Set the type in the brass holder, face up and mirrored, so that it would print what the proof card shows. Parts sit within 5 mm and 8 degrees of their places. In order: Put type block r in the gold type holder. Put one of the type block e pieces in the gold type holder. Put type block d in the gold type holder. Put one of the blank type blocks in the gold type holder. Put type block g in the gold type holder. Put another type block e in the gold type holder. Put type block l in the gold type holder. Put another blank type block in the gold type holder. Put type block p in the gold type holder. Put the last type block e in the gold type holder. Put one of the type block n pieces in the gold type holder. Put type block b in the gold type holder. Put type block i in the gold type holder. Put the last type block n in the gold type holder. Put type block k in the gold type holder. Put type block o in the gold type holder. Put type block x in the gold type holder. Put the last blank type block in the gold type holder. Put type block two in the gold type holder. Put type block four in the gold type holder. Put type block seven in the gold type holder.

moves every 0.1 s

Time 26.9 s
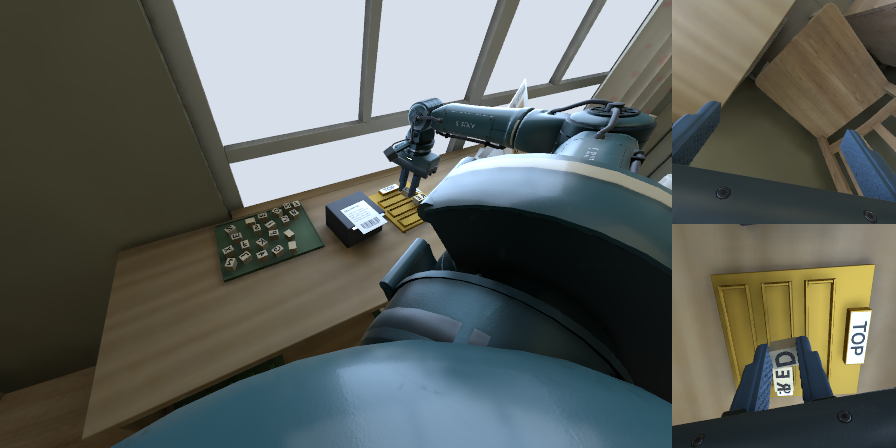C544 R549606395499600500435499576023e589537332 L373559281500600500436500423110e386516208 E450545

R522514509500515500500
R515509506500510500500
R507504503
hold
R500500500500500500500
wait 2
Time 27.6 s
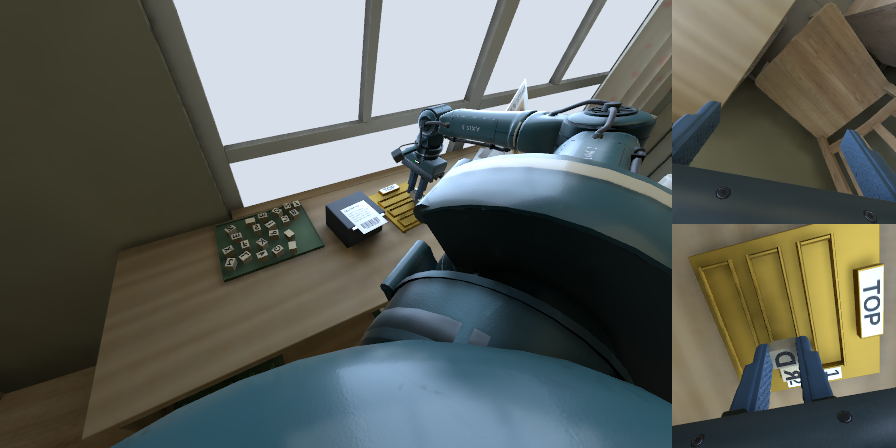C544 R556611398498600501449499586023e589537332 L373559281500600500436500423110e386516208 E450545

R500503500
R500507500
R500510500500501501500
R500511500
R501511501500500500500
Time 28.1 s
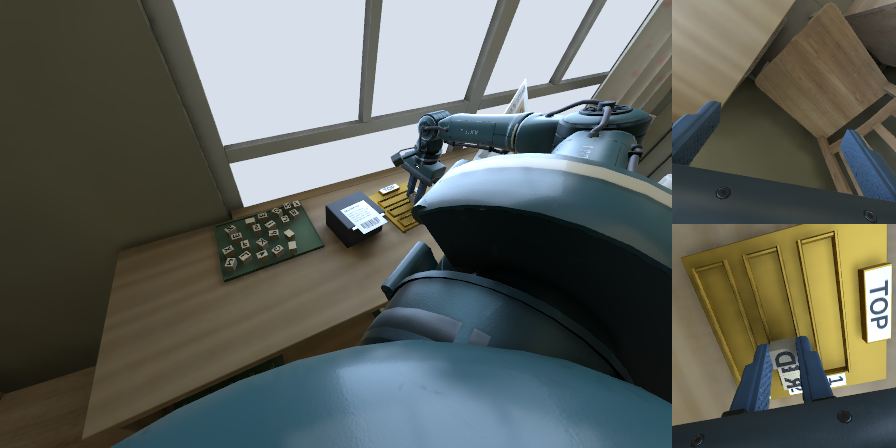C544 R556615398498600500449498586023e588537333 L373559281500600500436500423110e386516208 E450545

R502510501
R501508501
R500505500
R500502500
R500501500
hold
